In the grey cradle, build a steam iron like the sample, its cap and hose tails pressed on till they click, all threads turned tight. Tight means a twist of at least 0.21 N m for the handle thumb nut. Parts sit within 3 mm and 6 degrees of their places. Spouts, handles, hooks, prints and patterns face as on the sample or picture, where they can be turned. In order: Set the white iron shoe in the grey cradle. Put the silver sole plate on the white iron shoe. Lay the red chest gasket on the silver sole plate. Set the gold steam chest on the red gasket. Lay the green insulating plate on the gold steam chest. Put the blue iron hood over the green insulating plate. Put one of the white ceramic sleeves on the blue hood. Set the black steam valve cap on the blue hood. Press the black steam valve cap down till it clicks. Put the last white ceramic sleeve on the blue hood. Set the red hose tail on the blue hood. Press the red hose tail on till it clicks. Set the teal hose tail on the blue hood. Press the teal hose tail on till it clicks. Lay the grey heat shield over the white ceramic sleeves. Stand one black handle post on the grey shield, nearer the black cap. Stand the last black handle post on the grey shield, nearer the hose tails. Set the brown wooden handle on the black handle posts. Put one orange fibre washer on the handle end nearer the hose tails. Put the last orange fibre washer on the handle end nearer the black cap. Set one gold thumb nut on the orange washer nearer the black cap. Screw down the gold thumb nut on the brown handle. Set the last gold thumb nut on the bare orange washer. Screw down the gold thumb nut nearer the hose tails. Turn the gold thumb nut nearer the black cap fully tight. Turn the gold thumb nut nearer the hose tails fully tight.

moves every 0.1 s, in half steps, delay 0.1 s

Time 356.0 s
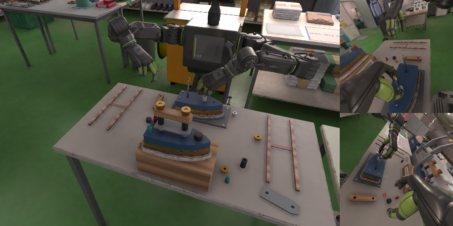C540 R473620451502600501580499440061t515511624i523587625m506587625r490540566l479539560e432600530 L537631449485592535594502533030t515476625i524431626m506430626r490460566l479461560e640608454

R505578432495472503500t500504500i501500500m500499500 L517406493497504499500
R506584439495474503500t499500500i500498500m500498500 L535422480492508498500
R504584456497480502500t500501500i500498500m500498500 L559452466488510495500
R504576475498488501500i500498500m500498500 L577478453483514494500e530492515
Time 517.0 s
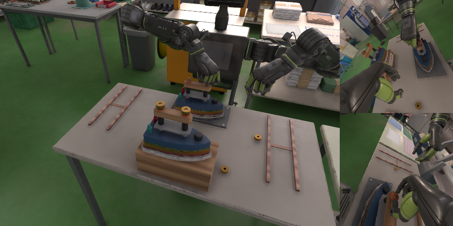C540 R538625447498600503576504436010t516527607i518560607m506545565r490542557l478541552e456572502 L576611411498600505600501506029t515475624i523432625m506431626r490460566l479461559e656600442

hold
hold
hold
Rt500501500i500498499
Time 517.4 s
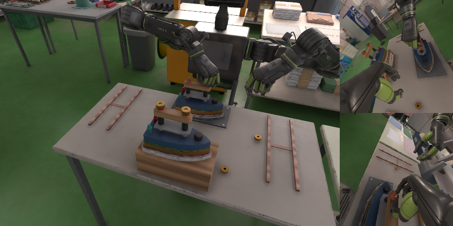C540 R538627447498600503576504436010t517527606i519560608m506545565r490542557l478541552e456573501 L576611411498600505600501506029t515475624i523432625m506431626r490460566l479461559e656600442

Rt499500500i500499500
Rt500498500i500502500
Rt500495500i500505500
Rt500493500i499511500m500499502r500500502l500500502
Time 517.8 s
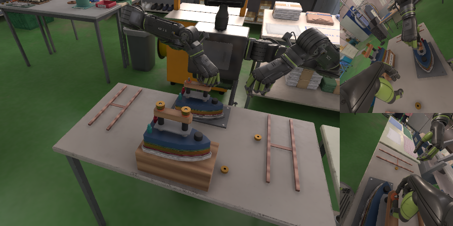C540 R538627448498600503576504436010t516527606i518561608m506545565r490542557l478541552e456573501 L576611411498600505600501506029t515475624i523432625m506431626r490460566l479461559e656600442

Rt500497500m500499505r500500503l501498503
Rm500500506r500500504l501497503
Rm500500506r500498506l501498503
Rm500500505r500498504l500499503
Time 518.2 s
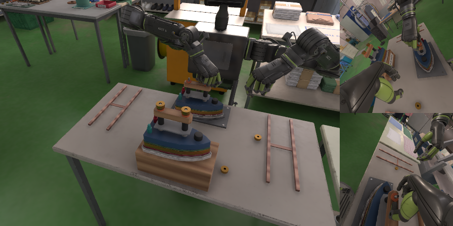C540 R538627447498600503576504436020t516522606i517571608m506544569r490542560l479539555e456573501 L576611411498600505600501506029t515475624i523432625m506431626r490460566l479461559e656600442

Ri499500499r500498503
Rr500500502l500500502
hold
hold
R498484504l500501501 L507508500t500509501i500491501m500492500
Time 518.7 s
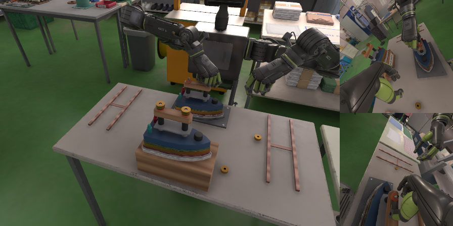C540 R538627447498600503576504436020t516522606i517571607m506544574r490540566l479538558e456573501 L576611411498600505600501506029t515475624i523432625m506431626r490460566l479461559e656600442

R495468503 L514522496497498499500
R486452504497500499500 L525538492496496500500t500507500i500493500
R469446507499500498500e482496529 L535552489496496500500
R436456510497500495500e460514547 L541568487495494499500
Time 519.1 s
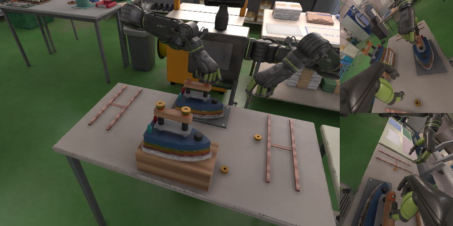C540 R537621448498600503576503436020t516522606i517571607m506544574r490541566l478539559e455572503 L579616410498600503600501508044t515483625i523423626m507423626r490460566l479461559e660603444

R408472512498498492500e441534558 L539580487495494499500
R393480516498498492500e439546561 L525588492497496499500
R393482516498500492500e449544563 L514592496
R395482515498500492500e456544560 L507586500
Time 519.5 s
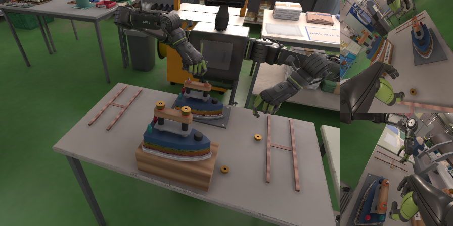C540 R519614450503600501577498436020t516522606i517571607m506544574r490541566l478539559e444578515 L587633407499600500599501512045t515483624i524423625m506423626r490460566l479461559e668610451

R397480514498500492500e465540555 L503572501
R397480514497498495500e472536551 L501550502
R395482515497498495500e477534548 L501534502
R395482515498500492500e481532543
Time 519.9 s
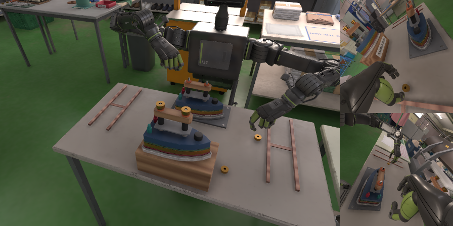C540 R497610453509600499577492436020t516522606i517571607m506544574r490541566l478539559e436587528 L588650406499600500599501512045t515483624i524423625m506423626r490460566l479461559e671614453

R397480514498500492500e488522535 L499502503
R397480514498500492500
R399482513499500494500
R409484511497500495500 L500498500
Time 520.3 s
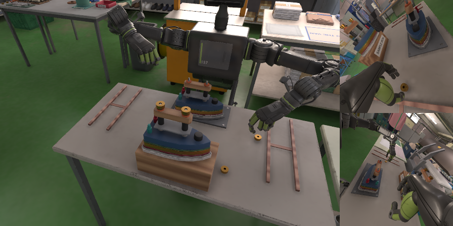C540 R474606455515599497576486437020t516522606i517571607m506544574r490541566l478539559e433593536 L588652406499600500599501512045t515483624i524423625m506423626r490460566l479461559e671615454

R424486509497498495500
R445488509
R464492505
R483494503500500500500
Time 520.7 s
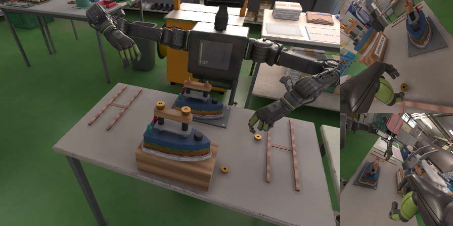C540 R457604457519598495576482438020t516522606i517571607m506544574r490541566l478539559e432595538 L588652406499600500599501512045t515483624i524423625m506423626r490460566l479461559e671615453

hold
hold
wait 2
R503498501
L503498501
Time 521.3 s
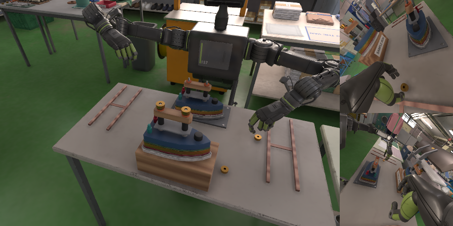C540 R455603458519598495576482438020t516522606i517571607m506544574r490541566l478539559e432595537 L588652406499600500599501512045t515483624i524423625m506423626r490460566l479461559e671615453

R503498501
hold
hold
hold
L501512502t500496500i500501500m500502499
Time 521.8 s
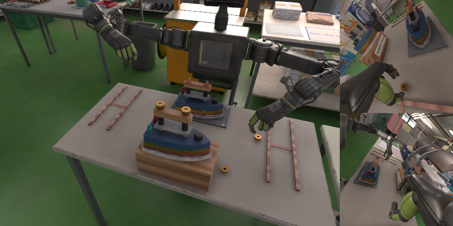C540 R456603457519598495576482438020t516522606i517571607m506544574r490541566l478539559e432595537 L589652406499600500599501512045t515483624i524423625m506423626r490460566l479461559e671615454

L501528502t501491499i500504500m500504499r500500498l500500499
L501536502t500497500i500502500m500502500r499500500l500500501
L501538502498498501500t500502500r500500501
L501532502l500500501
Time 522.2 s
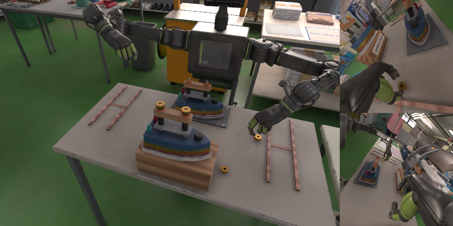C540 R456603457519598495576482438020t516522606i517571607m506544574r490541566l478539559e432595537 L589657406499600500599501512037t516477624i524425625m506426625r490460565l479461559e671616454

L501524502m500499500
L500514500
L500508500
hold
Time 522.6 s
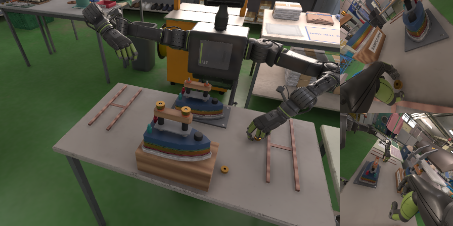C540 R456603458519598495576482438020t516522606i517571607m506544574r490541566l478539559e432595537 L589663406499600499599501513041t515481624i524425625m507425625r490460566l479461560e672618455

hold
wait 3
Lt500496500i500505500m500505500
hold
Lt500496500i500505500m500505500
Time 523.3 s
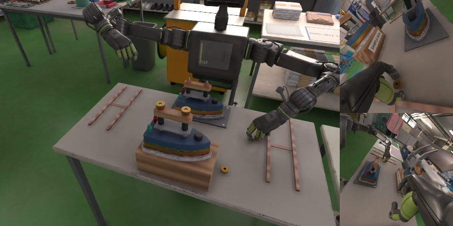C540 R456603457519598495576482438020t516522606i517571607m506544574r490541566l478539559e432595537 L589663406499600499599501513038t515480624i524427625m506427625r490460566l479461560e672618455

Lt500497500i500505500m500505500
Lt500497500i500505500m500505500
Lt500497500i500505500m500505500
Lt500497500i500505500m500505500
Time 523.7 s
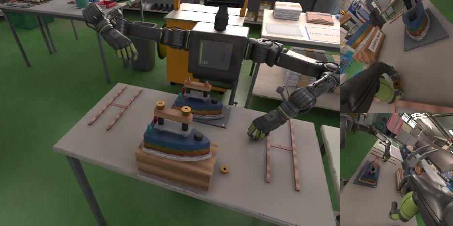C540 R456603458519598495576482438020t516522606i517571607m506544574r490541566l478539559e432595537 L589663406499600499599501513027t515476624i524434625m506433625r490460566l479461560e672618455

Lt500497500i500505500m500505500
Lt500496500i500505500m500505500
Lt500497499i500502499m500502499
Lt501488497i499504498m500504498r500500498l500500498
